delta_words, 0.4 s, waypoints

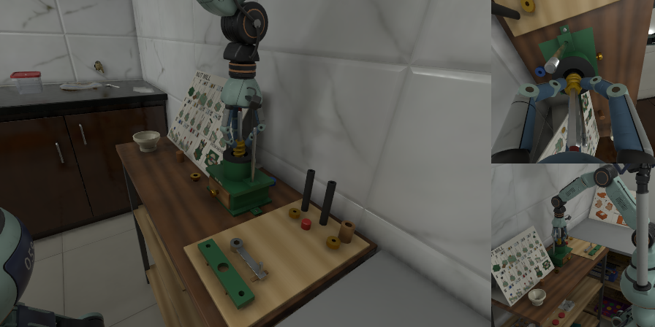R -5 228 578, 0 100 1, -98 -1 20, 26, tips 0 -20 147, 19 11 146, -18 11 146. Base. Camera 394, 2 45 89, 100 -4 0

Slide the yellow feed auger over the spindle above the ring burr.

R up 1 tipaway 0 open 13t500493500i505503500m494504500 B500500500
